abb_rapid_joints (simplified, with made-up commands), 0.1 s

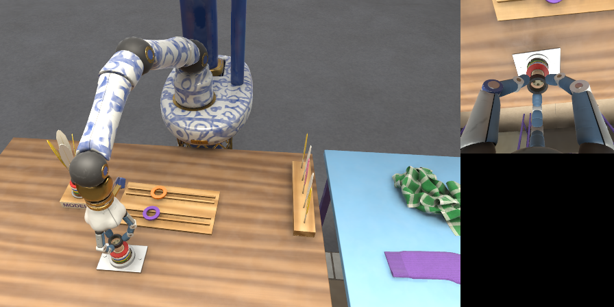R joints 19 57 18 56 -17 68 -55, 664 -116 97, 1 0 -100, 61 79 0, 31, tips 0 -23 146, 20 12 147, -21 12 146. Torso joints 571. Base. Camera 1155 207 885, -72 -5 -69, -7 100 1
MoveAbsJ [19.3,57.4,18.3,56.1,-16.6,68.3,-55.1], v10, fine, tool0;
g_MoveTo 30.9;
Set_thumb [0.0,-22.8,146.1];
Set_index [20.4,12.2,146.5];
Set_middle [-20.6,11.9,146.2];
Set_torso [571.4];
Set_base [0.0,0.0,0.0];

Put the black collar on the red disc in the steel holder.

MoveAbsJ [19.2,58.1,18.1,56.7,-16.7,67.1,-55.0], v60, fine, tool0;
g_MoveTo 15.9;
Set_thumb [0.0,-18.1,144.2];
Set_index [14.2,8.7,144.0];
Set_middle [-15.1,8.6,143.8];
Set_base [-0.1,0.1,0.0];
